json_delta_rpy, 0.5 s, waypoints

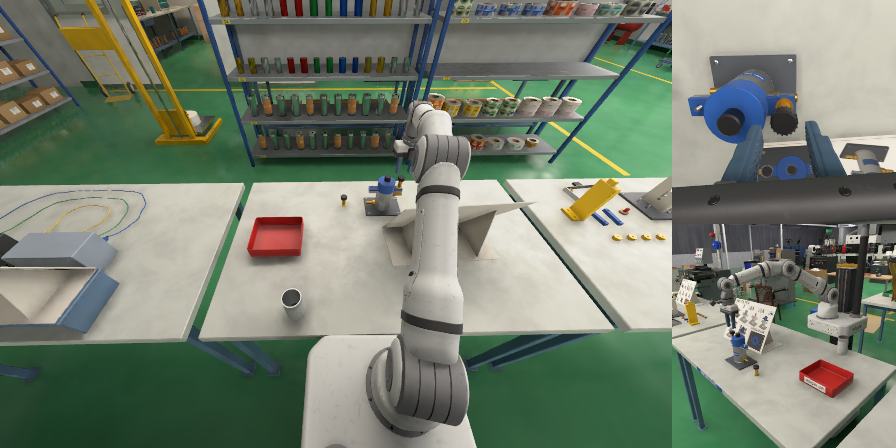R 766 -125 1067, 0 1 -100, 8 -100 -1, 39. Base. Head 0 49. Camera 2 150 1604, 66 0 -75, 0 -100 0

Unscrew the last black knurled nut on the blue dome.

{"arm": {"position": {"x": -1.7, "y": -0.9, "z": -32.6}, "rotation": {"roll": -0.1, "pitch": -0.4, "yaw": -0.6}}, "base": {"forward": -0.1, "left": 0.0, "turn_left": 0.0}}
